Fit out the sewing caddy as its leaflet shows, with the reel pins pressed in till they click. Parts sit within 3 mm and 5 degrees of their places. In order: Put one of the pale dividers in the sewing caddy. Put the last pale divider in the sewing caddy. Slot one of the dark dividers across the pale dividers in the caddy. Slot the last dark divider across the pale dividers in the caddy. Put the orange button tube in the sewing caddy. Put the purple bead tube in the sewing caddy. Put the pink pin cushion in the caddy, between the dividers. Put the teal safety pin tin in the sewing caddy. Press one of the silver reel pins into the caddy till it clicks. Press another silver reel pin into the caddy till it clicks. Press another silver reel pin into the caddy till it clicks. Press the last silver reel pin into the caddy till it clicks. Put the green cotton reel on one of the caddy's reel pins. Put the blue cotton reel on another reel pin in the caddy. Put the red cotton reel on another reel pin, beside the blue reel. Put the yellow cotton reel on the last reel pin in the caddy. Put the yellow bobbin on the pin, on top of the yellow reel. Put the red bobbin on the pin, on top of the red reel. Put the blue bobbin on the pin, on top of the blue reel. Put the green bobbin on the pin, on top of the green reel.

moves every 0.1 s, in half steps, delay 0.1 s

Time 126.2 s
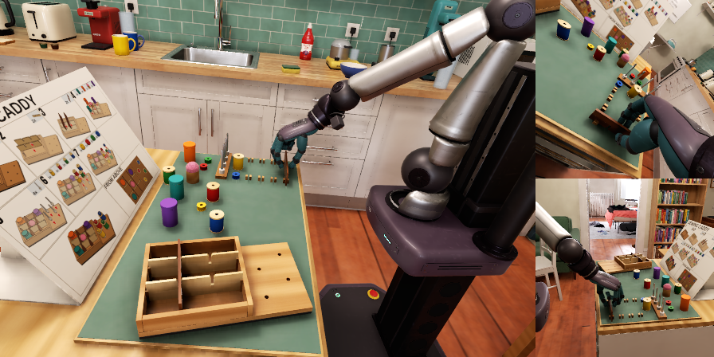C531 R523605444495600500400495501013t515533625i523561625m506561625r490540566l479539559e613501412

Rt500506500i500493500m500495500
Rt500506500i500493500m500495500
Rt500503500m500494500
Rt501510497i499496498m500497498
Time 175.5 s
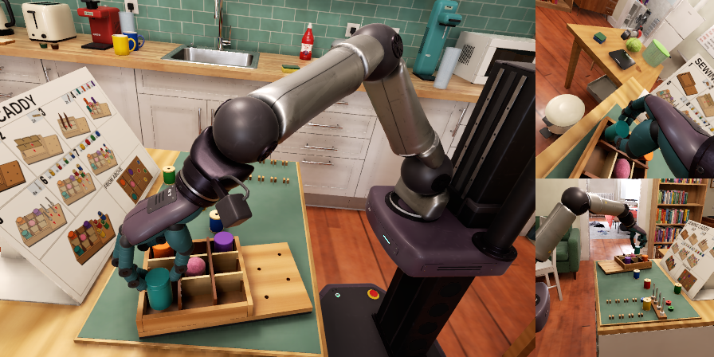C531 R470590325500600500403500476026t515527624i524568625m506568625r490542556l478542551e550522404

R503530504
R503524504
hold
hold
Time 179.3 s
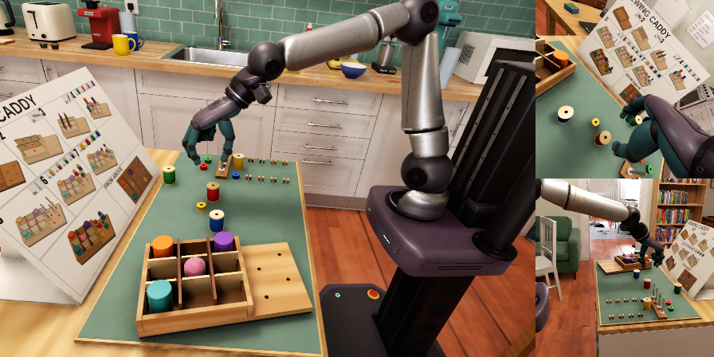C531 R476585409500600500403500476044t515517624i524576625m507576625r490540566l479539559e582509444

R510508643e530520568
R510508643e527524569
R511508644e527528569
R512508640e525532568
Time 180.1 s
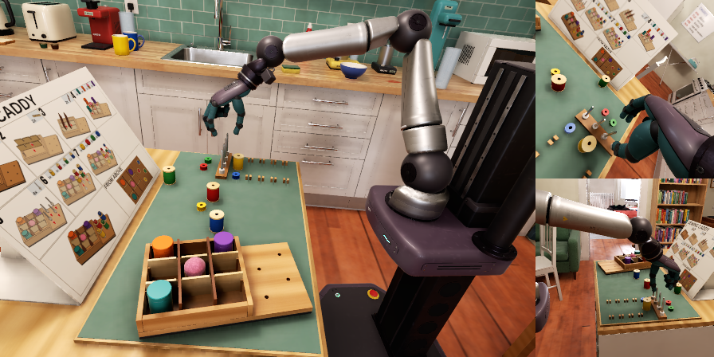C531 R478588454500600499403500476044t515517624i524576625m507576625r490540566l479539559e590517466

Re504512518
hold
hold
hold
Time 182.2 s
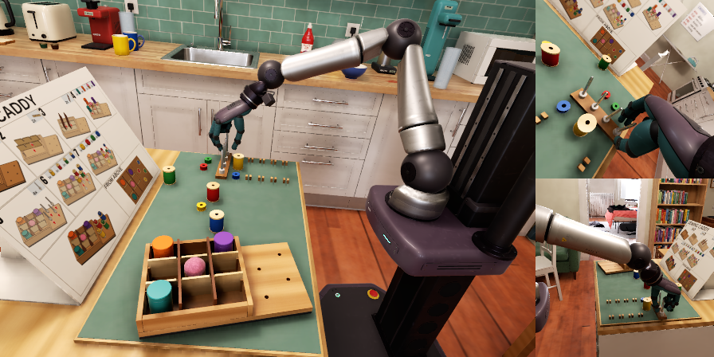C531 R479604460498600499403498476023t515527625i524566625m507565625r490540566l479539559e589523473

Ri500501501m500502501l500500501
Rr500500501l500500501
Ri500501500
hold
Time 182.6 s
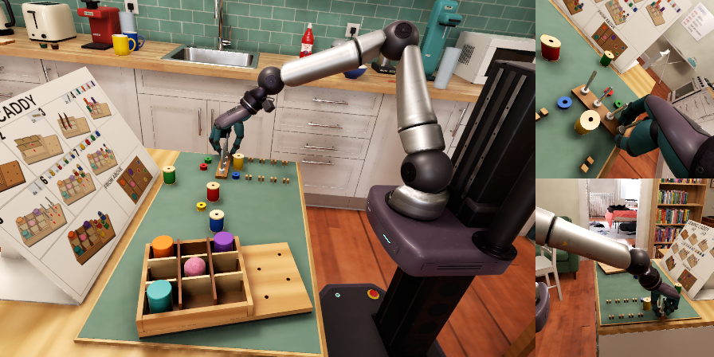C531 R479607460497600500403497476022t515528624i523565625m506566626r490541566l479539560e588523474

hold
Rt500506500i500495500m500494500
hold
Ri500495500m500494500
Rt500505500i500495500m500494500
Rt500505500i500495500m500494500
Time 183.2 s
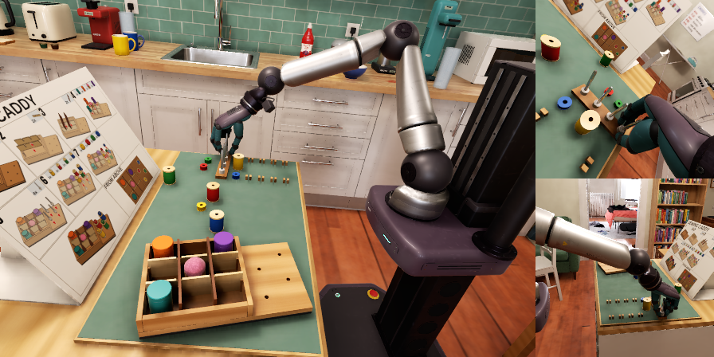C531 R479607460497600500403497476012t515533625i523560625m506560626r490541566l479539560e588523474

Rt499500500i500494500m500494500
Rt500505498i500498499m500498498
Rt501510496i499497498m499496497r500500498l500500498
Rt502515495i499497498m499496497r500500497
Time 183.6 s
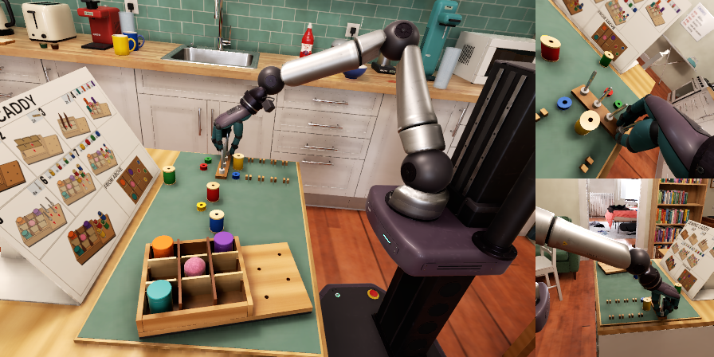C531 R479607460497600500403497476009t515533625i524556626m507556626r490541566l479539560e588523474

Rt501513496l501500497
R500492500i499494498m500494497r500500497
R500480500r500500497l501501497
R500468500
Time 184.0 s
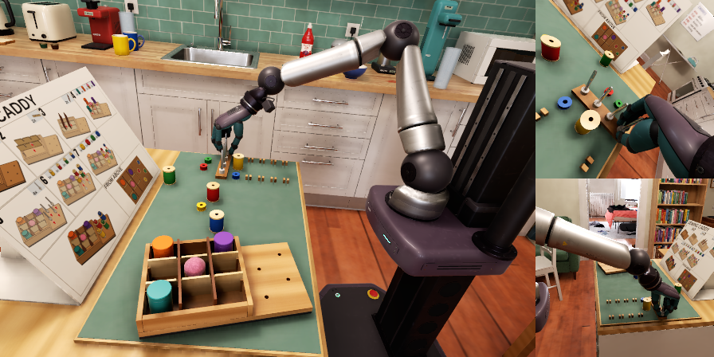C531 R479607460497600500403497476007t516536624i524558625m506557626r490540563l479539557e588523474

R501458498r500500497l500500498
R503462499l500500498
Rr500501497l500500498
hold
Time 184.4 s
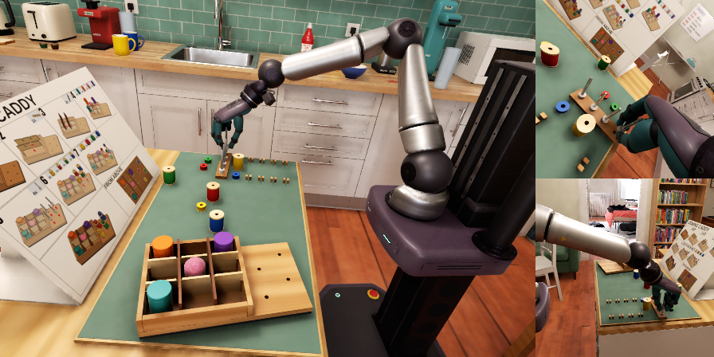C531 R479602460497600500403497476006t516536624i524557625m506557625r490540559l479540554e590522472

Rr499501498l500501498
hold
hold
R501476498r500501499l500501499
R501452498
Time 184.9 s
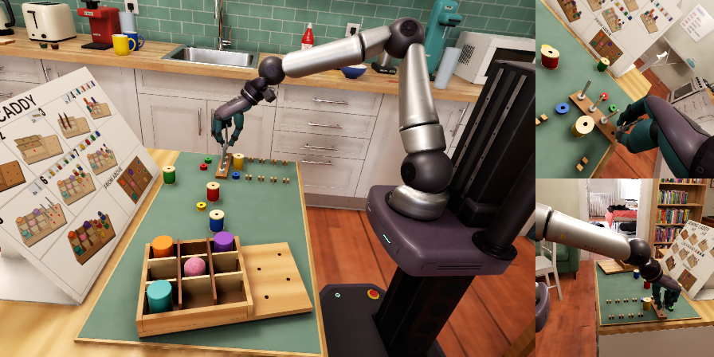C531 R479601460497600500403497476006t516536624i524557625m506557625r490541557l478541551e590521472

R505420491e519484485
R510406478500498500500e524478476
R522414446
R532434410
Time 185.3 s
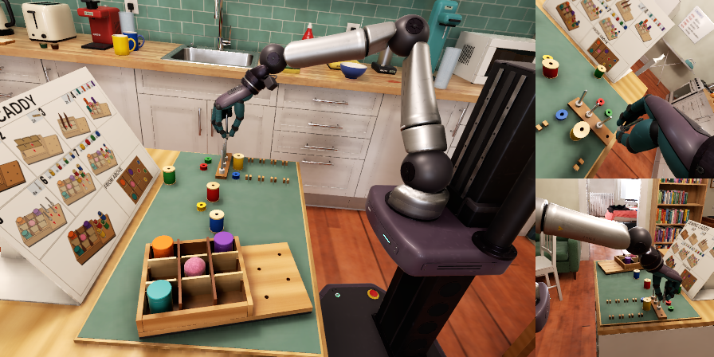C531 R479591459497600500403497476006t516536624i524557625m506557625r490542556l478542551e593519470

R542464382500498500500
R547486369500496500500
R549504365
R549514365
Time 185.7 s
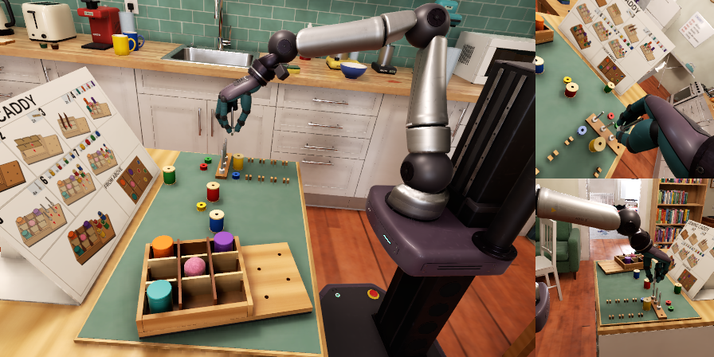C531 R485582443497600500403497475006t516536624i524557625m506557625r490542556l478542551e598512459

R548518367e520468424
R548520367498498499500e520472424
R548520367e519474422
R548520367498496499500
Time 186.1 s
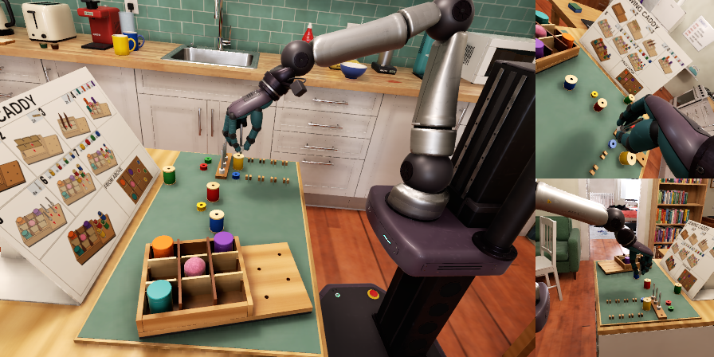C531 R492585421497600500404497473006t516536624i524557625m506557625r490542556l478542551e602506446

R549520365
R550520368
R550520368500498500500
R548520367
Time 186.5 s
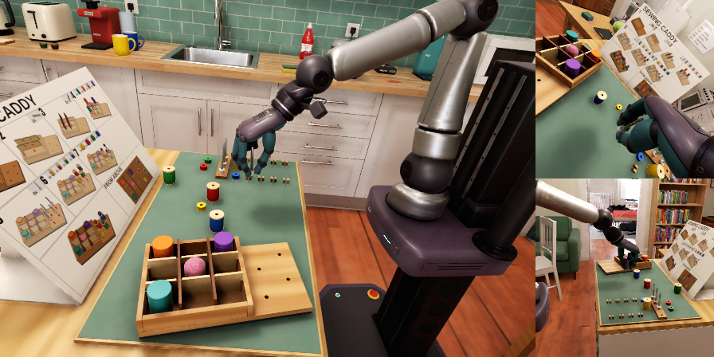C531 R500588399497600499404497472006t516536624i524557625m506557625r490542556l478542551e605502432

R548520367500498500500
R548518367
R548518367498496499500
R549518370
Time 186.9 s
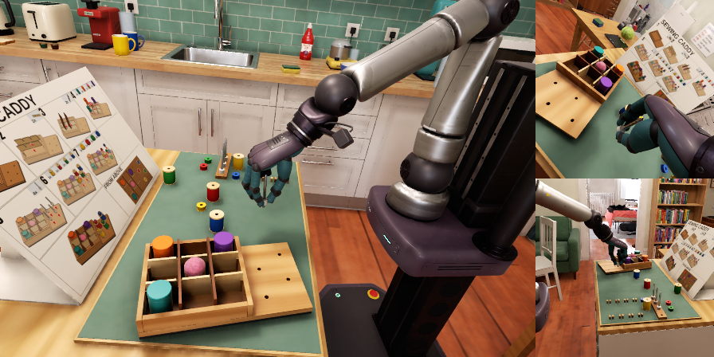C531 R508592377497600500404497471006t516536624i524557625m506557625r490542556l478542551e606501422

R545518377
R541516388500498500500
R537518404
R531522421
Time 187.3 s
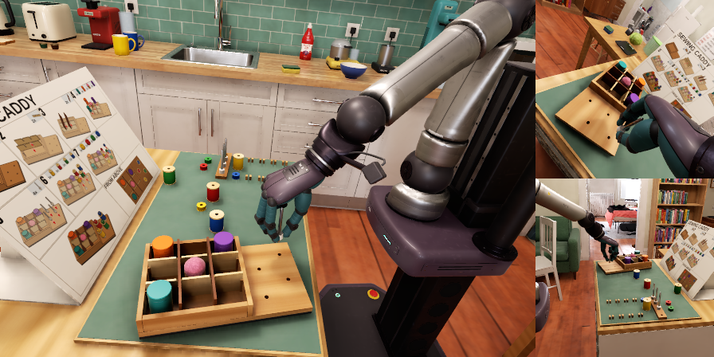C531 R515595356498600500405498470006t516536624i524557625m506557625r490542556l478542551e607501409

R522528446498498499500
R512532468
R506524485
hold
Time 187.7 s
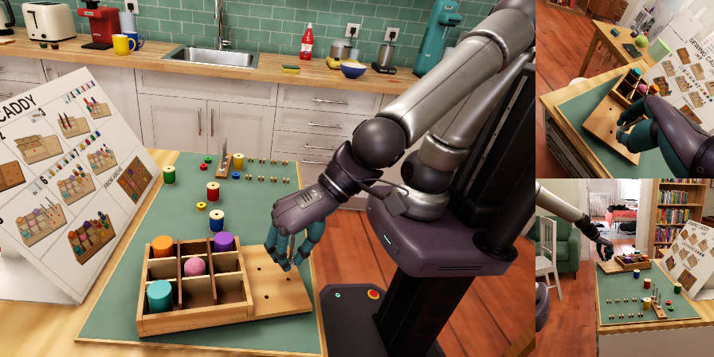C531 R519599345498600500405498469006t516536624i524557625m506557625r490542556l478542551e609503399

hold
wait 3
R501498503
R500498504
hold
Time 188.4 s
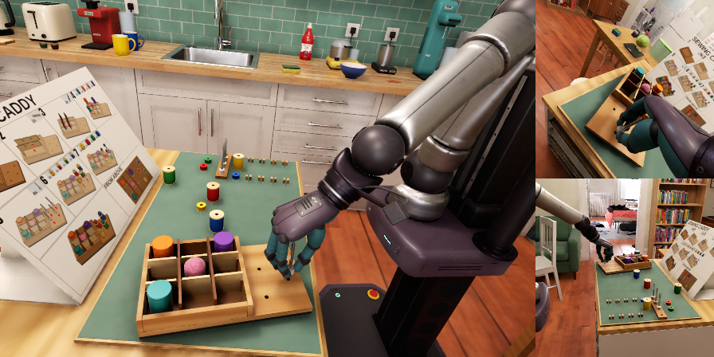C531 R519601344498600499405498469006t516536624i524557625m506557625r490542556l478542551e609503397

hold
Rt500511497i498493498r500501500
hold
hold
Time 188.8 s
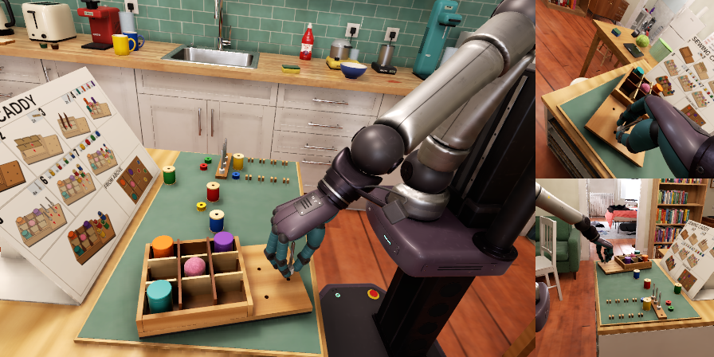C531 R519601344498600499405498469007t515535624i524557625m506557625r490543556l478542551e609503397

R501504503
R501510503497500501500
R501514503
R501516503
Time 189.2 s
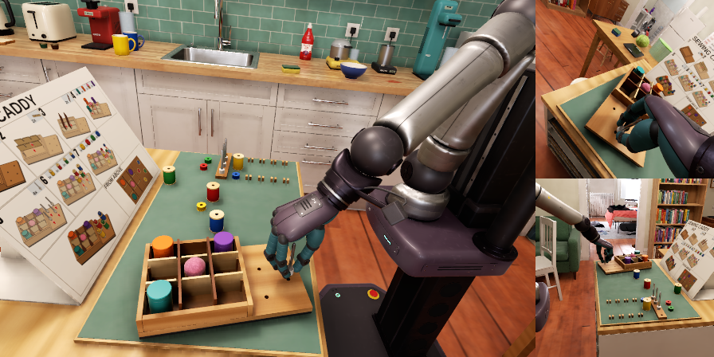C531 R519602344498600499405497469007t515535624i523557625m506557625r490543556l478542551e608503397

R501514503
R501512503
R501510503
hold
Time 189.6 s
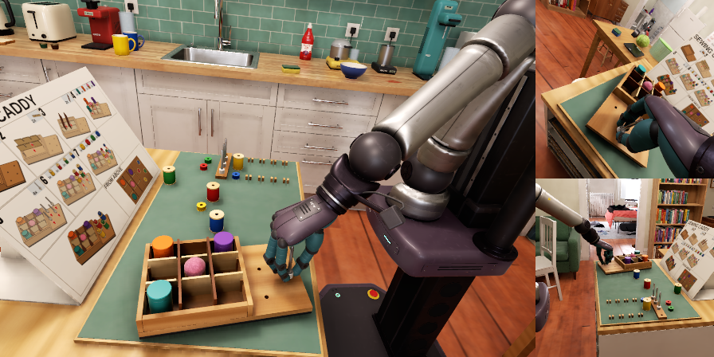C531 R519604344498600498405497469006t515535624i523557625m506557625r490543556l478542551e608504396

Rm500495498
hold
hold
R501508503t502517494i498492496m500493497
R501512503t502521492i498490495m499491496
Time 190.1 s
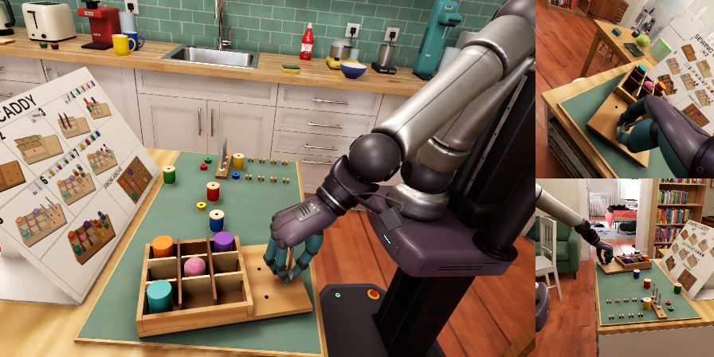C531 R519604344498600498405497469006t515535624i523557625m506557625r490543556l478542551e608504395

R501518503
R501520503i498490496
R501520503
R501518503
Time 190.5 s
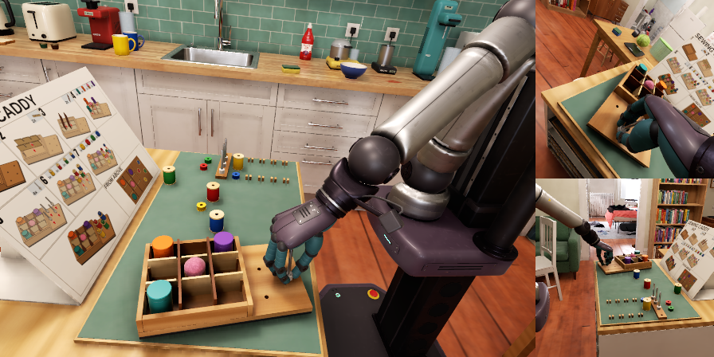C531 R519605344497600498405497469005t515536624i523556624m506556625r490543556l478542551e608504394

R501510503t503521492i499491497m500490495
R500504504
R499502502
R499502502500500500500
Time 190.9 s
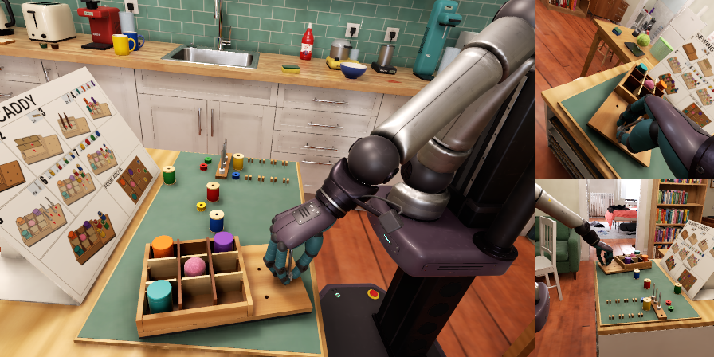C531 R519605344498600498405497469005t515536624i524556625m506556625r490543556l478542551e608504394

hold
hold
hold
R499500502
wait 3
Rt501513496i498495498m500494498
Rt500502500i500499500m500499500
Rt500498500i500502500m500502500
R501500503t500498500i500503500m500503500
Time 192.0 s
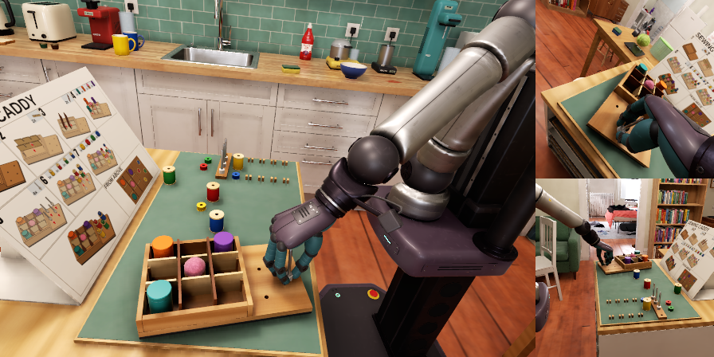C531 R519605344498600498405497469007t515535624i524556625m506557625r490543556l478542551e608504394

hold
Ri500501500m500501500
R501494503
R501480503502500496500
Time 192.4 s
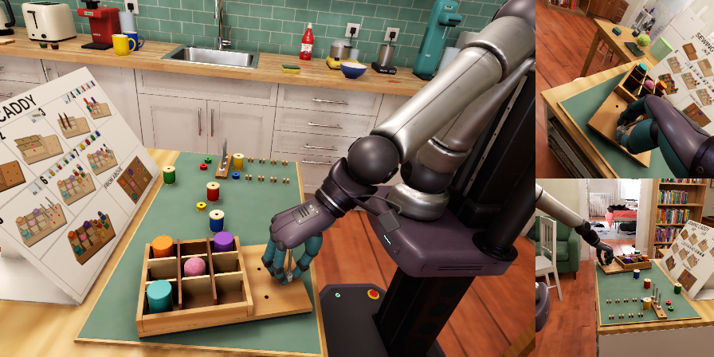C531 R519605344498600498405497469011t515533624i524559625m506559625r490543556l478542551e608504394

R502470501500500496500
R506472501500500496500
R511486501i500501500m500501500r500499502l500499502
R510504503r500497504l500499503
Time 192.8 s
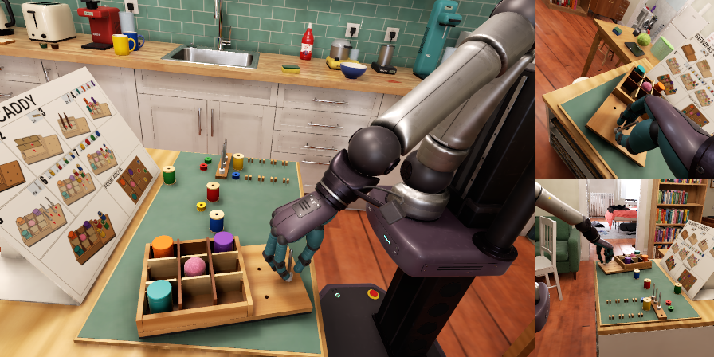C531 R519602344500600498405500469011t515533624i524559625m506559625r490543556l478542551e608503397

R506514501r500498506l501498506
R504518500i499501500m500501500r500499503l500499504
R504514500r500500502l500500503
Rr500500502l500500502
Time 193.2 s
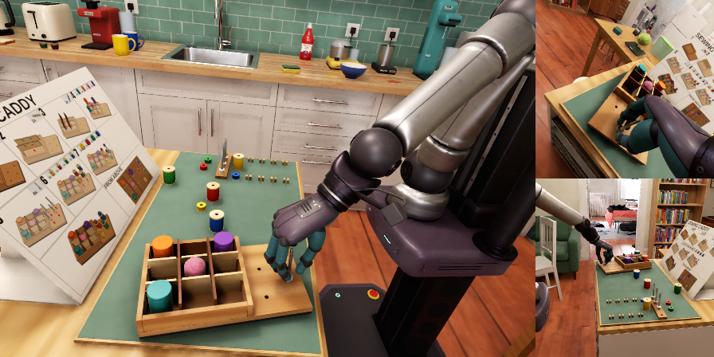C531 R520603344500600498405499469012t515533624i524560625m506559624r490541561l478540556e608503397

R505510503m500503502
Rm501503503r500500502
Rm501504503r500500502l501500501
hold
R505508503t500496500i500504501m500509504
R505486503t500495500i500505500m500511504r500500501l500499501
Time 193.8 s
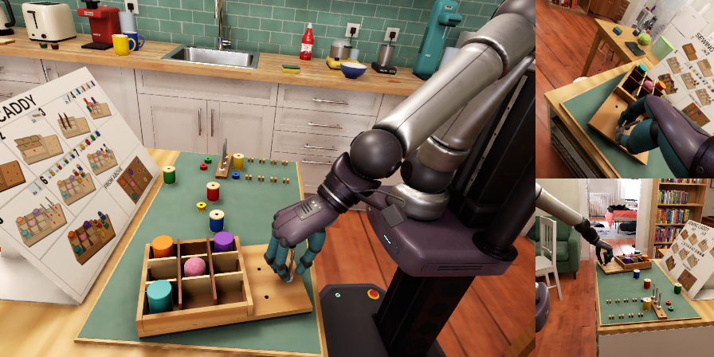C531 R520603344500600498405499469012t515533624i523561625m506559623r490540565l479540558e608503396

R504458502t500496500i500504500m500512504
R502418501m501512504
R499384502m500501499e497484591
R500366509m500496498
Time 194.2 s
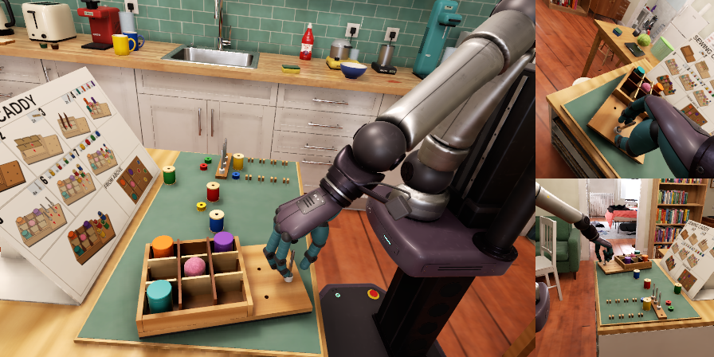C531 R521598344500600498405500469024t515528624i523565625m506570627r490540565l479539559e609503401

R493362521m500495498
R481386553
R466420589m500498500e466506618
R457462620e472512612
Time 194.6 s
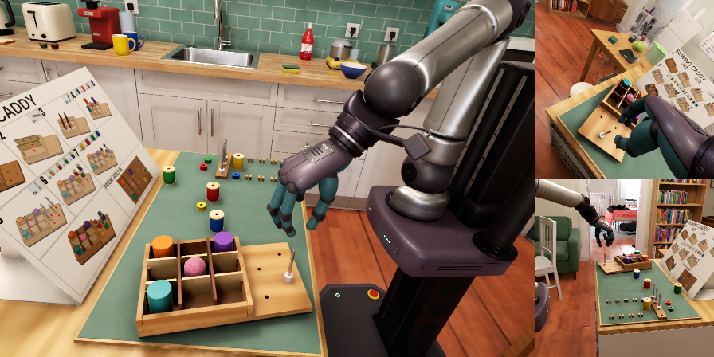C531 R520577347500600498405499469022t515528624i523565625m507566625r490540565l479539559e606501419

R451490635e481516603
R449510638502502501500e487520593
R448518640e490522583
R449524638
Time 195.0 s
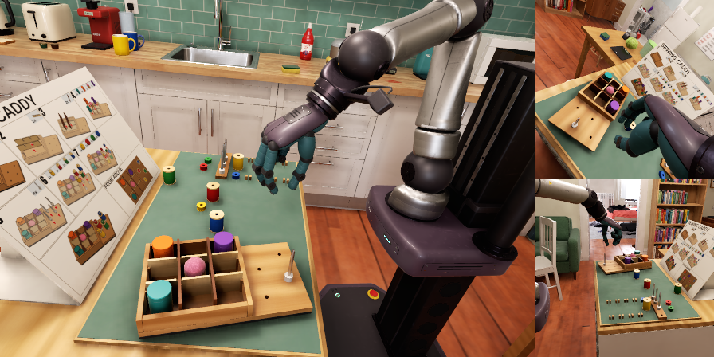C531 R512573367500600498405500469022t515528624i523565625m507565626r490540565l479539559e602503437

R449526638
R449526638
R449526638
R447526637502500501500
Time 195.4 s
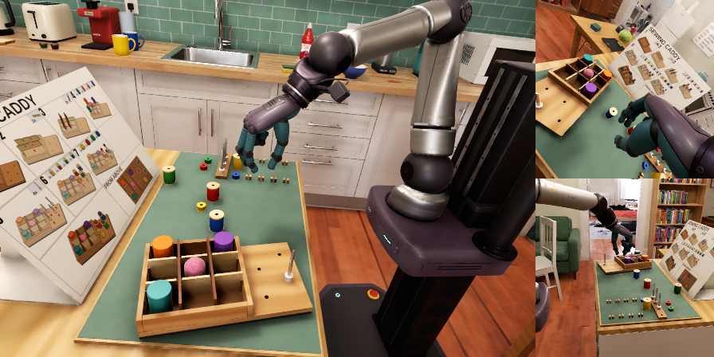C531 R503577389500600498405500470022t515528624i523565625m507565626r490540565l479539559e600507450

R447526637
R447526637
R449526638
R449526638502502501500
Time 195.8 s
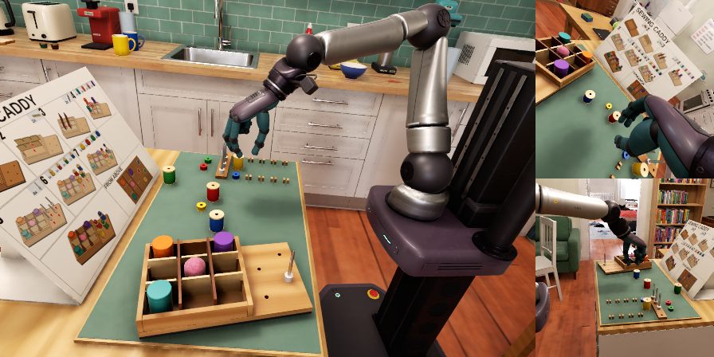C531 R494581412500600499405500469022t515528624i523565625m507565626r490540565l479539559e598514462

R450526636e478554567
R450524632e475556564
R453524627e474558561
R460520610e476550549
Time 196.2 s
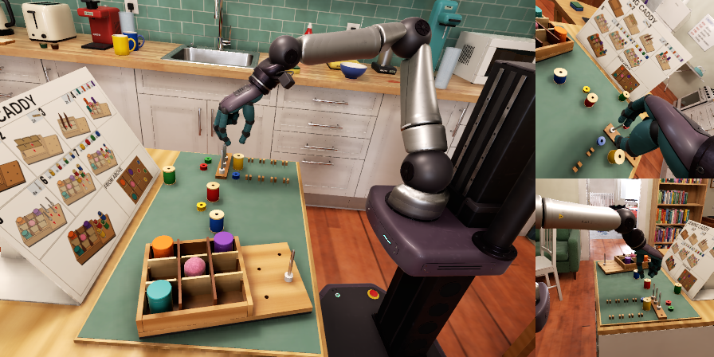C531 R485585434500600499405500470022t515528624i523565625m507565626r490540565l479539559e594522474

R466516589e480542537
R479510557e486528522
R491506529
R499502511
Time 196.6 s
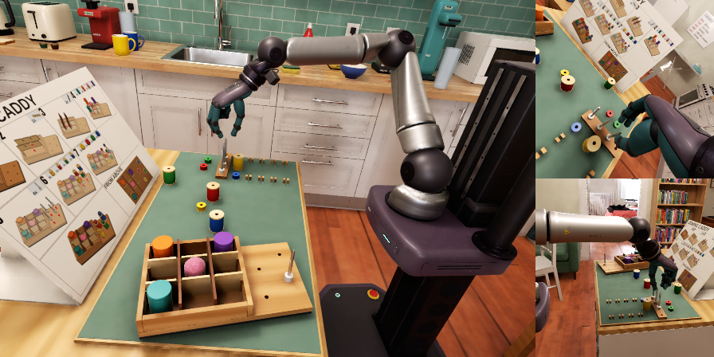C531 R479588450500600499405500470022t515528624i523565625m507565626r490540565l479539559e591530481

hold
hold
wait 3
R502498496
hold
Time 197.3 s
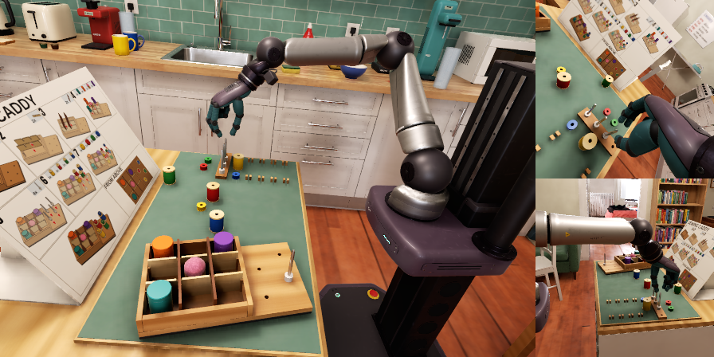C531 R479589452500600500405500470022t515528624i523565625m507565626r490540565l479539559e591530481

hold
R504498497
hold
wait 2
R503518499
